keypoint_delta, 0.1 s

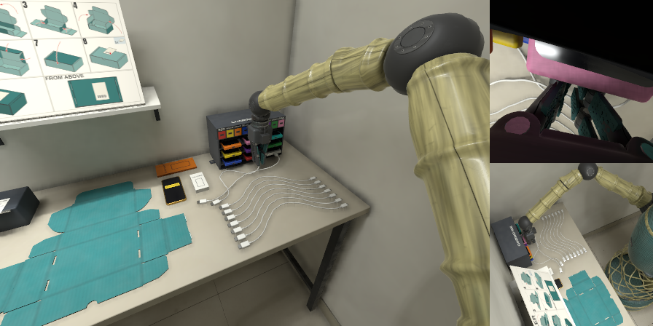R 57 481 741, 0 100 -1, 91 0 41, 11. Base. Camera 532, 0 56 83, 100 0 0

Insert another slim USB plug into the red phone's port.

R497500507509501507488500498 B500500500
